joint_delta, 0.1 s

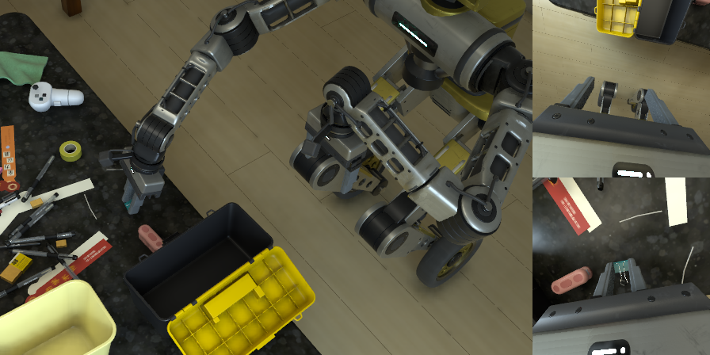R joints 62 20 -72 45 55 -63 37, 632 -225 31, 30 -5 -95, -17 -99 0, 24. L joints 82 28 -62 108 90 -115 78, 393 94 311, 0 0 -100, 0 -100 0, 90. Torso joints 104. Camera 1110 669 1435, -43 -44 -79, -78 62 8

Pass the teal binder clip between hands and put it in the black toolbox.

R537538493578535438541476 L510503478490498539450476
